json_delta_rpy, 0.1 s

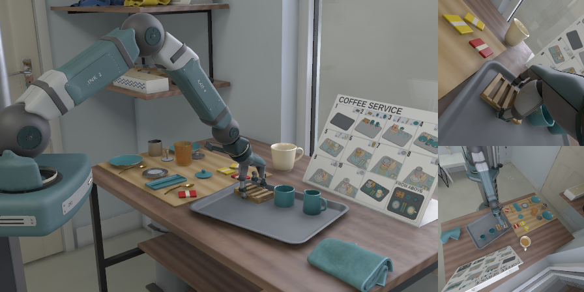R 537 429 22, 1 -3 -100, 73 69 -1, 42, tips 15 9 125, 15 86 125, 7 45 63. Base. Camera 508 -963 586, -5 96 -29, 100 4 -2

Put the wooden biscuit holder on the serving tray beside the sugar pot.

{"arm": {"position": {"x": 0.2, "y": 0.8, "z": -0.1}, "rotation": {"roll": -1.4, "pitch": -1.0, "yaw": 2.0}, "grip": 0.27}}
